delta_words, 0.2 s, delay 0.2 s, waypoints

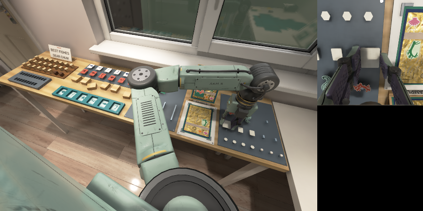R 309 500 315, 0 100 0, -95 0 32, 34. Base. Camera 545, 0 77 64, 100 0 0

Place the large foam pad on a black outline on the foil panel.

R left 74 up 12 away 28 ccw 1 close 1 B500500500
